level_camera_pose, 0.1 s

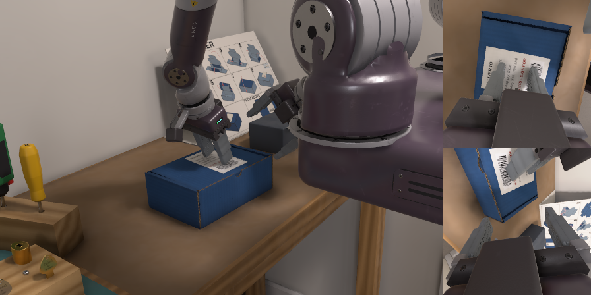R 80 310 916, -55 67 50, -49 -74 46, 94. L -28 353 925, 22 90 37, 73 9 -68, 42. Base. Camera 1300, -2 35 94, 100 5 0
R520577479445567550451426546094 L493588481522590537573509432042 B500500500

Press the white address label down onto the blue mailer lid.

R520578479445567551452426546094 L493590481528591532573501432042
